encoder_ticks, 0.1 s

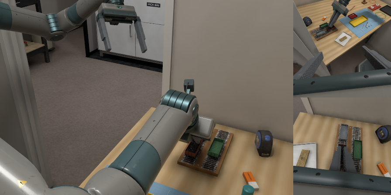R joints 56 43 -60 97 -112 56 -3, 724 -166 64, 44 49 -76, 75 -66 0, 8. L joints 53 43 -31 107 -81 86 -18, 593 153 240, 6 -75 -66, -95 -25 20, 128. Torso joints 751. Camera 395 -800 595, 24 84 -49, 96 -27 1
2684,2541,1363,3157,775,2690,2017,8,2650,2533,1692,3262,1132,3025,1841,128,751

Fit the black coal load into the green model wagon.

2675,2540,1361,3153,769,2681,2015,9,2650,2533,1692,3262,1132,3025,1841,128,751
